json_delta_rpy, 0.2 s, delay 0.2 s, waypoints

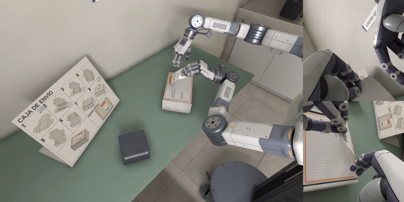R 664 -156 155, -3 -10 -99, 25 96 -11, 68, tips 16 5 124, 24 88 126, 6 88 126, -9 40 66, -22 39 59. L 601 -60 183, 84 34 -42, -39 -16 -91, 0, tips 15 -40 123, 22 -51 125, 3 -51 125, -12 -46 121, -28 -49 109. Base. Camera 353 644 764, 36 -56 -75, -84 -54 0

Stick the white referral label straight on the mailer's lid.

{"right": {"position": {"x": -0.2, "y": -0.2, "z": -0.6}, "thumb": {"thumb_x": -0.1, "thumb_y": -0.1, "thumb_z": 0.0}, "index": {"index_x": 0.0, "index_y": -0.1, "index_z": 0.0}, "middle": {"middle_x": 0.0, "middle_y": -0.8, "middle_z": -0.6}, "ring": {"ring_x": 0.0, "ring_y": 0.1, "ring_z": -1.5}, "little": {"little_x": 0.1, "little_y": 0.0, "little_z": 0.1}}, "left": {"position": {"x": 6.8, "y": -1.2, "z": -15.0}, "rotation": {"roll": 0.0, "pitch": -0.1, "yaw": -0.1}, "thumb": {"thumb_x": 1.3, "thumb_y": -10.4, "thumb_z": -3.5}, "index": {"index_x": -1.0, "index_y": 9.0, "index_z": -3.0}, "middle": {"middle_x": 0.8, "middle_y": 3.7, "middle_z": -1.7}, "ring": {"ring_x": -0.6, "ring_y": 0.7, "ring_z": -0.3}, "little": {"little_x": -0.1, "little_y": -0.6, "little_z": 0.0}}}
